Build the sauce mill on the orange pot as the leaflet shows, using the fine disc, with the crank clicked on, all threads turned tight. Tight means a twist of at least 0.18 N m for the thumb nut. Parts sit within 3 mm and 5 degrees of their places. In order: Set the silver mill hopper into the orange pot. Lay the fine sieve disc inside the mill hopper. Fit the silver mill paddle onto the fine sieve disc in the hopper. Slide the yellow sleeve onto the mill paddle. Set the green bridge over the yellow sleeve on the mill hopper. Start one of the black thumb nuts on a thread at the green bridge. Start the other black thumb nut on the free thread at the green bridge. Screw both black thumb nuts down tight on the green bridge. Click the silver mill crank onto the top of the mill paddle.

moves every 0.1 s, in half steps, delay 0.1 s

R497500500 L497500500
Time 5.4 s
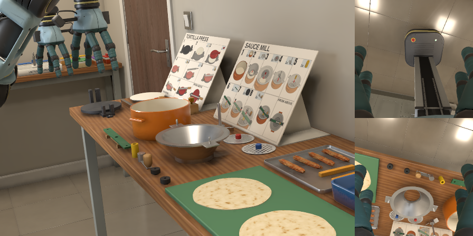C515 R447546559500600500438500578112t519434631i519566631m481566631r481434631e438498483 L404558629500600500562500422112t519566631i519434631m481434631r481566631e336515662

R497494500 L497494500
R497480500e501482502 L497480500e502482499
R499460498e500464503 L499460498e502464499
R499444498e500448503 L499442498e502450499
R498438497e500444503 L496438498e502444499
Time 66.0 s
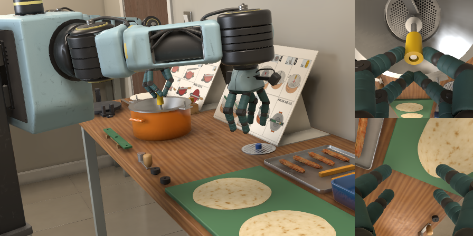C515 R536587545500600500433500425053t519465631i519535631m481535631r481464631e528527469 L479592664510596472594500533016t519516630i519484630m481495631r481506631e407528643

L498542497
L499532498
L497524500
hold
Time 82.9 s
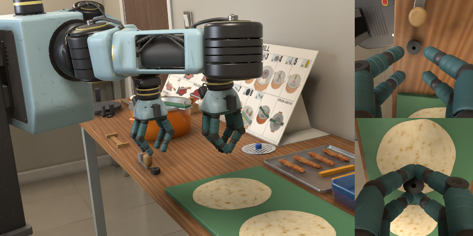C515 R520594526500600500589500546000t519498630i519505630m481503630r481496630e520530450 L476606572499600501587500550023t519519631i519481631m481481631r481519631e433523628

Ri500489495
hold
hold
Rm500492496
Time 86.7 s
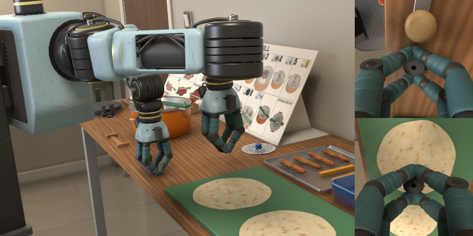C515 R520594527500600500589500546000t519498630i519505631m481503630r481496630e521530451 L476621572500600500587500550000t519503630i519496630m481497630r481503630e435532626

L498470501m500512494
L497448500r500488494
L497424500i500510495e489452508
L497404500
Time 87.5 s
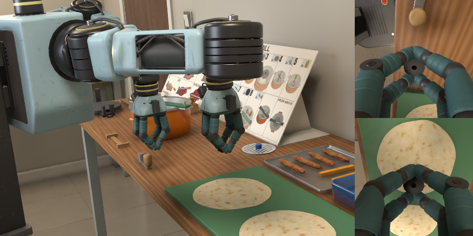C515 R520594527500600500589500546000t519498630i519505631m481503630r481496630e521530451 L476602572500600500587500550000t519503630i519496630m481497630r481503631e431520629

L497464500
L496482501
hold
hold
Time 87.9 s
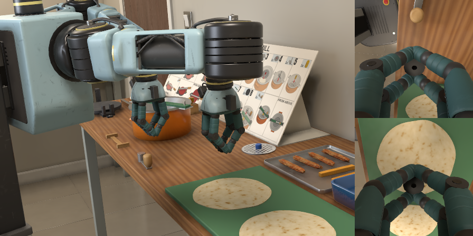C515 R520594527500600500589500546000t519498630i519505631m481503630r481496630e521530451 L476594572500600500587500550000t519503630i519496630m481497630r481504631e430517629

hold
B501501500
B505506500
B512516500
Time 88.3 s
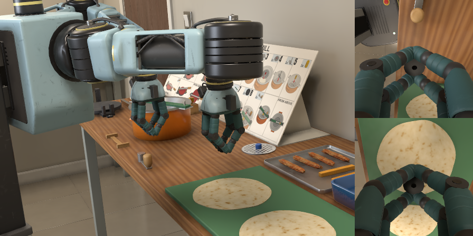C515 R520594527500600500589500546000t519498630i519505631m481503630r481496630e521530451 L476594572500600500587500550000t519503630i519496630m481497630r481504631e430517629

B521527500
B530537500
B535544500
B538547500
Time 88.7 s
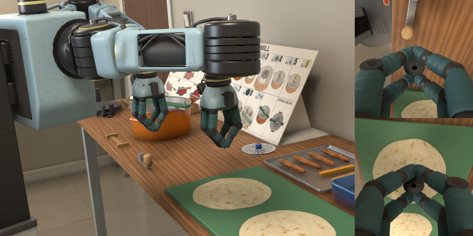C515 R519593539500600500589500546000t519498630i519505631m481503630r481496630e521530465 L476594585500600500587500550000t519503630i519496630m481497630r481504631e429517643

L499498498 B537547500
B535544500
B530538500
B524529500
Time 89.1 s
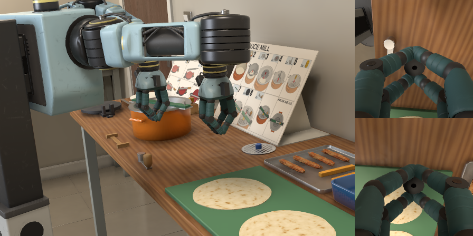C515 R519594569500600500589501546000t519498630i519505631m481503630r481496630e520530494 L476594614500600500587500550000t519503630i519496630m481497630r481504631e430517673

B515519500
B507508500
hold
hold
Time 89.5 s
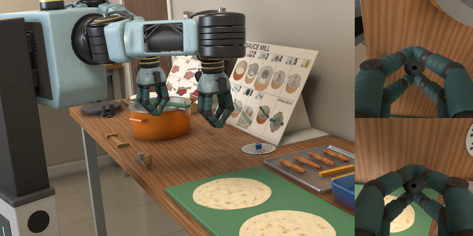C515 R519594578500600499589501546000t519498630i519505631m481503630r481496630e520530501 L476594624500600499587500550000t519503630i519496630m481497630r481504631e430517679

hold
hold
hold
hold
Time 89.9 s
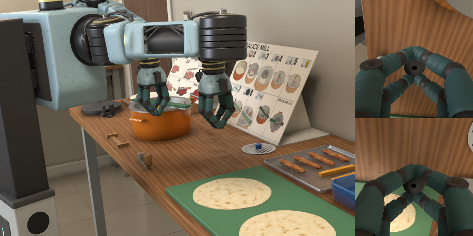C515 R520594576499600500589500546000t519498630i519505631m481503630r481496630e521530501 L476594622500600500587500550000t519503630i519496630m481498630r481504631e430517679

hold
hold
hold
hold
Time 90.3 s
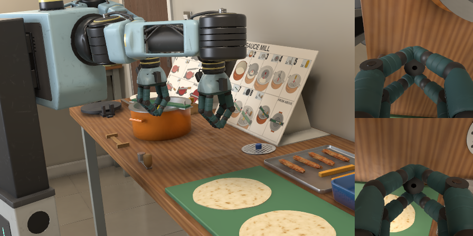C515 R519594577500600500589500546000t519498630i519505631m481503630r481496630e520530501 L476594622500600500587500550000t519503630i519496630m481498630r481504631e430517679

hold
R494496512500498500500 L494496512500496500500
R488494525500494500500 L489492522500488500500
R481488553500488500500 L482486547500472500500
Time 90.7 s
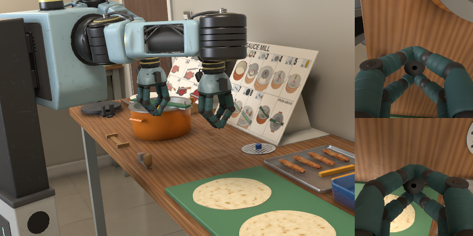C515 R519594577499600500589500546000t519498630i519505631m481503630r481496630e521530501 L476594623500600500587500550000t519503630i519496630m481498630r481504631e430517679

R473482580500480500500 L475482572500456500500
R466476607500470500500 L469478598500434500500
R460472624500462500500 L464474616500416500500
R457470633502456499500e527482645 L462470623500402500500
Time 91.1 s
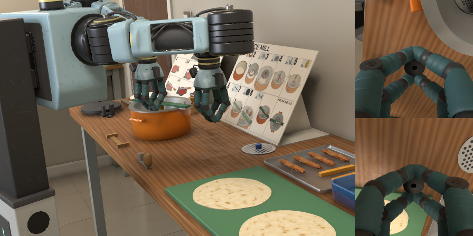C515 R516591590499600499582501557000t519498630i519505631m481503630r481496630e528528519 L472591635500600500570500572000t519503630i519496630m481498630r481504631e417515687

R455470637502452499500e515482646 L459470622500396500500
R455468637502448499500e502480645 L461470618500394500500
R455470637502446499500 L460472616501392502500
R455468637502446499500 L463470617501392502500
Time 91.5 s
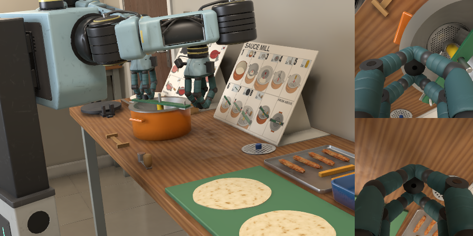C515 R510587610500600499567501574000t519498630i519505631m481503630r481496630e530526537 L467586652501600499527501596000t519503630i519496630m481498630r481504631e403514692

R456470639503448500500 L463470617501392502500
R458470638503450500500 L462470620501394502500
R459474632503454500500 L462476620501398502500e432504501
R464496609504458499500 L467498599501410502500e451506500
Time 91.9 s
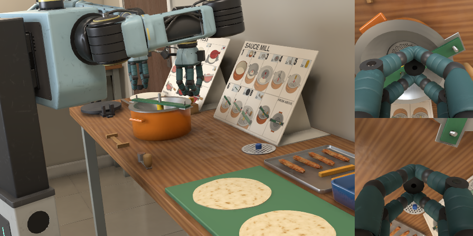C515 R503582633500600499542501591000t519498630i519505631m481503630r481496630e525524560 L461582672500600499466501594000t519503630i519496630m481498630r481504631e389515694

R473522583504464499500 L475524572501424502500
R486538546503476498500 L486538539503450500500
R495540521502486499500 L494536516503472500500
R502528503 L500524503
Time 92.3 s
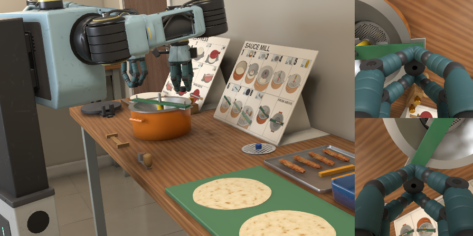C515 R498583649500600499523501597000t519498630i519505631m481503630r481496630e517526574 L457584686500600499428501570000t519503630i519496630m481498630r481504631e382517694

hold
R500504497
hold
hold
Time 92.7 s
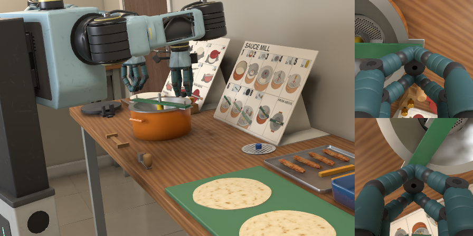C515 R498587650500600499520501598000t519498630i519505631m481503630r481496630e517527575 L457587687500600500425500566000t519503630i519496630m481498630r481504631e382518695

hold
hold
hold
R503498493 L503498493
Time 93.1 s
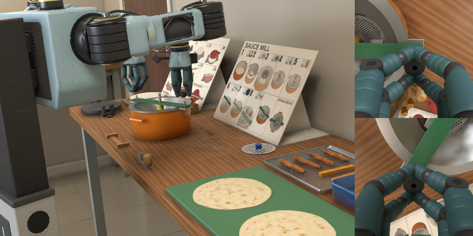C515 R498587650500600499520501598000t519498630i519505631m481503630r481496630e517527575 L457587687500600500425500566000t519503630i519496630m481498630r481504631e382518695

hold
R503498493 L503498493
hold
hold
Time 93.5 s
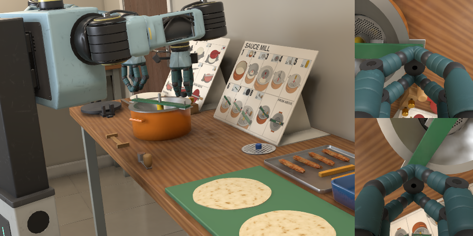C515 R499587649500600499520500598000t519498630i519505631m481503630r481496630e517527575 L457587687500600500425500566000t519503630i519496630m481498630r481504631e382518695

hold
R499500496
R499504496 L498502497
R499508496503500500500 L498506497
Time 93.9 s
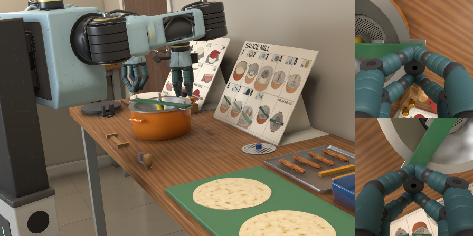C515 R499587649500600499520501598000t519498630i519505631m481503630r481496630e517527575 L457587687500600500425500566000t519503630i519496630m481498630r481504631e382518695

R499512496 L498510497
R499512496 L498512497
R498512497 L498512497
R498512497 L498512497
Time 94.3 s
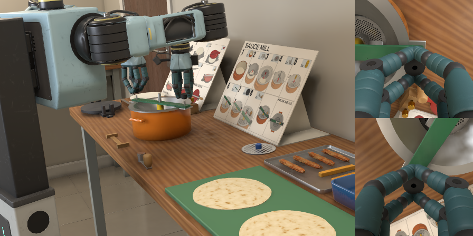C515 R499589649500600500520500598000t519498630i519505631m481503630r481496630e518528574 L457589687500600500425500566000t519503630i519496630m481498630r481504631e382518695

R498514497 L498512497
R500514497 L499512496
R500514497 L500514497
R500512497 L500512497
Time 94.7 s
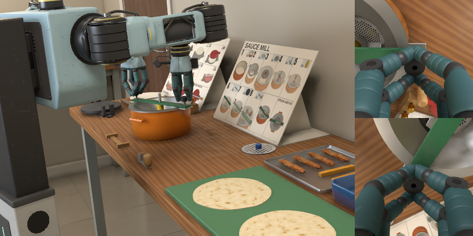C515 R498591649500600501520500598000t519498630i519505631m481503630r481496630e517529574 L457591686500600500425500566000t519503630i519496630m481498630r481504631e382519695

R499508496
R499504496
hold
Li500509495r500488494
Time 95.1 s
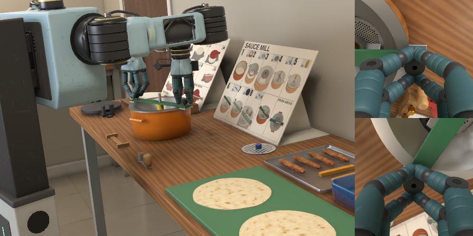C515 R499593649500600500520500598000t519498630i519505631m481503630r481496630e517530575 L457593686500600500425500566000t519503630i519497630m481498630r481504631e383519695

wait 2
Li500510495
hold
L498498497
hold
Rt499505498i500491496m500493497r500508496
Ri500490495m500493496r500509496
Rt499504498i500492496m500494497r500507497 Lm500511495
Ri500491496
Rr500508496
R500500497500520500500t499509495i500484491m500486492r500515491 L499498498500520500500t499490495i500516491m500517490r500482490
R500500497500552500500t499510494i500482490m500484491r500517490 L499498498500552500500t499487492i500521487m500522486r500477485
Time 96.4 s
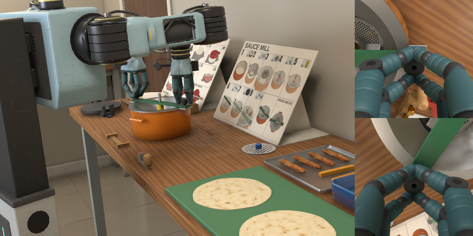C515 R499593649500600501520500598000t519498630i519505631m481503630r481497630e517530574 L457593686500600500425500566000t519503630i519496630m481497630r481504631e383519695

R500500497500588500500t499513493i500479487m500481489r500519488 L499498498500588500500
R500500497500616500500t499511494i500481489m500483490r500517490 L499498498500616500500t499486492i500523486m500523485r500475484e500498500
R500500497500634500500t499513493i500478487m500481488r500520488 L499498498500634500500t499485491i500526483m500526483r500472482
R500498497500642500500t499515491i500476485m500478486r500522486e498492501 L500498497502642499500e504498499
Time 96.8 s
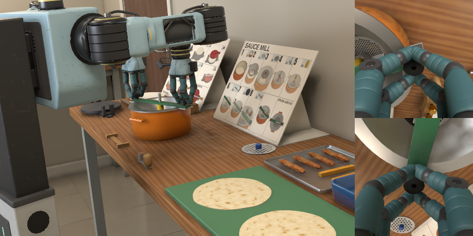C515 R499593649500600500557500583000t519498630i519505631m481503630r481497630e517530575 L457593687500600500457500590000t519501629i519495631m481498630r481504631e383520695

R500498497500646500500t499517490i500474483m500476484r500524484 L499498496502646499500
R500500497500646500500 L498498497502646499500
R499500496501646502500 L499498498500646500500r500471481
R499500496501646502500 L499498498500646500500e503502500
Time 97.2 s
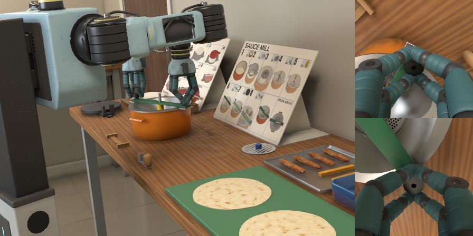C515 R499593649500600500599500517000t519498630i519505631m481503630r481497630e517529575 L457593686501600500535500594000t519501629i519494631m481498630r481505632e382520695

R499498496500646500500 L499498498500646500500
R499498496500646500500 L499498498502646499500r500470480
R499498496500648500500 L499498498502646499500
R499498496500648500500 L499498498502648499500i500529481e503500500
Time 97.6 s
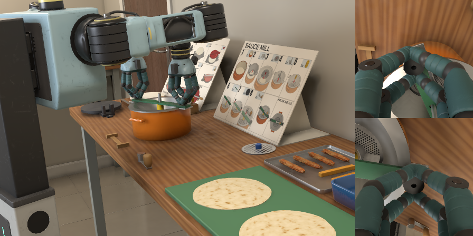C515 R498593649500600500579500439000t519498630i519505631m481503630r481497630e517528575 L457593687500600499592500539000t519500628i519493632m481499630r481506632e382521695

R500498497500648500500 L498498497502648499500
R500500497500646500500 L499498496502648499500
R500500497500646500500 L499498496502646499500t499487493
R500498497501646502500i500472482 L500498497500646500500e503500500
